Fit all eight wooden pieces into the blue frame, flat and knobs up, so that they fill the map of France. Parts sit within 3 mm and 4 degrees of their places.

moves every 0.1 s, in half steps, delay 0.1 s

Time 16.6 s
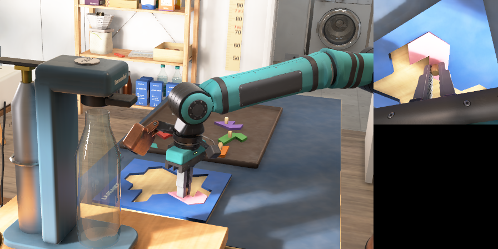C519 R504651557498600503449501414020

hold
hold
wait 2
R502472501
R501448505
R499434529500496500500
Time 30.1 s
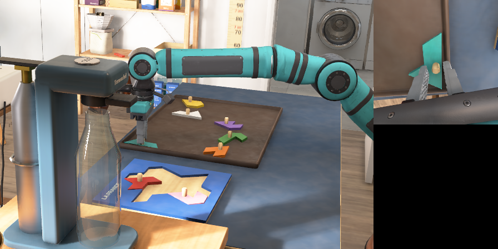C519 R472650640500600500486500401027

hold
R502498501
R501498503500498500473
hold
hold
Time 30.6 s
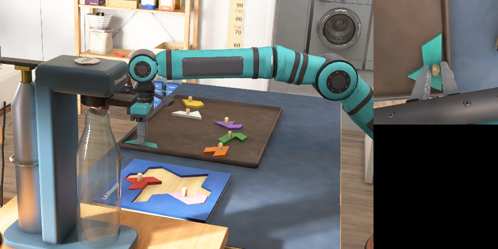C519 R472650640500600500487500401012

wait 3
R502472501
R503448495499502502500
R505432473499510502500
R509434442500520500500
R512452407500536500500
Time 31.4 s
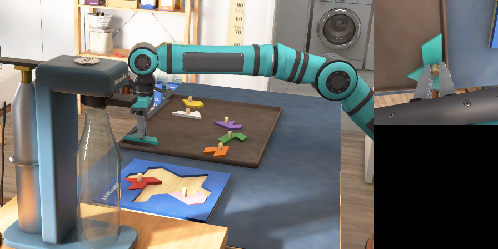C519 R472642637499600500484500401012

R515472381500552500500
R516486368500566500500
R517492363500574500500
R517496363498576499500
R517496363498578499500
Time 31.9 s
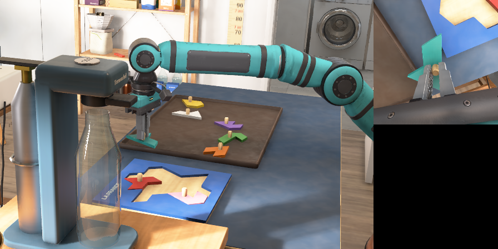C519 R475637608500600501438500421012

R517496363500578500500
R515498362500578500500
R517498363500576500500
R517500366500576500500
R515500378500574500500
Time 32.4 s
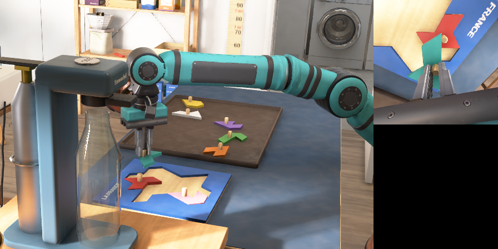C519 R478637581500600501407500464012

R513506393498570499500
R510512422498554499500
R509516447498538499500
R508512472
R504504489500508500500
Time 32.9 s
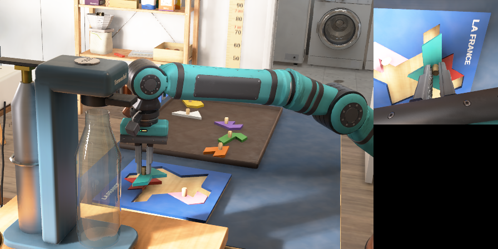C519 R480640560500600500400500507012

R503500499
hold
hold
R503510502
R503522502
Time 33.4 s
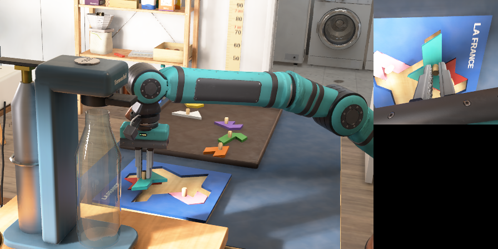C519 R480641560500600501400500508012

R503528502
R503524502
R503516502
R503512502
R503508502
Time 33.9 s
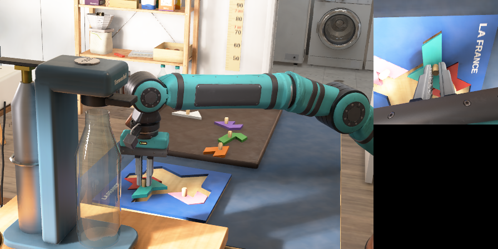C519 R480647560500600501400500508012

R502506501
R502504501
R502506501
hold
hold
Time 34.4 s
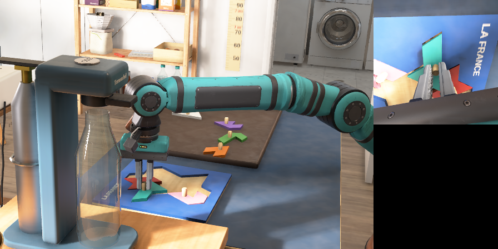C519 R480649560500600501400500508012

hold
R503498499
R501498498499498502500
R501500498
R501502498
R503504499500498500500
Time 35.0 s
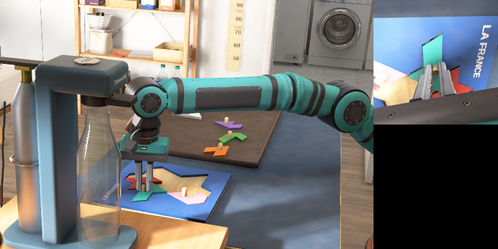C519 R480649560500600500400500507012

hold
hold
R503500502
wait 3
R503500502500500500515
hold
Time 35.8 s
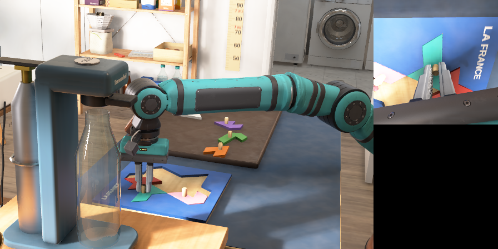C519 R480650560500600500400500506013

hold
R502494501
hold
hold
hold
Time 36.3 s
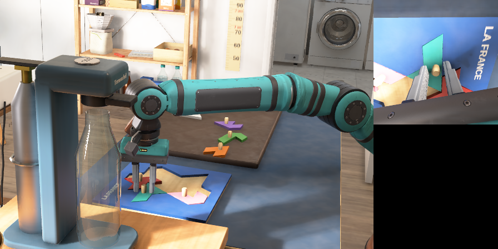C519 R480650559500600500400500506027

R503476502
R506454506
R520440526
R536442552500498500500
R556454582500496500500
